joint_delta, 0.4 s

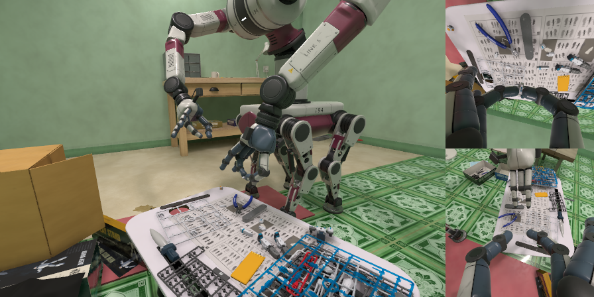R joints 116 -13 30 65 45 -25 -63, 558 192 483, -18 74 -65, 90 39 18, 23, tips 0 -22 145, 23 102 129, 0 20 147, -23 103 129. L joints 63 69 98 98 -151 -27 -19, 519 401 392, 35 -10 -93, -10 98 -14, 4, tips 0 13 129, 23 -78 145, 0 -8 131, -23 -78 145. Torso joints 14. Camera 788 868 608, -39 -89 -24, -91 41 -3

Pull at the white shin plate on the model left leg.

R500500500500500500500501t500500500i500501500m500501500 L495498516466565470595496t500497499m500509494r500500500
